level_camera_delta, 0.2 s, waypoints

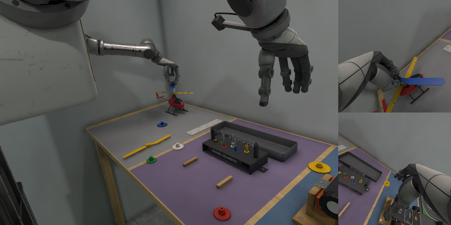R 226 151 464, 0 100 0, 83 0 56, 104, tips 9 -10 133, 25 112 135, 7 113 135, -11 113 131. L -12 250 1169, 0 100 0, -89 0 -47, 11, tips 16 -37 134, 26 -66 135, 7 -64 135, -10 -44 68. Base. Camera 424, -4 34 94, 99 12 0

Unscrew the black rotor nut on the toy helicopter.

R500500500500500500500 L500507499500491500489t501481493i498510496m499510496r500500497 B500500500
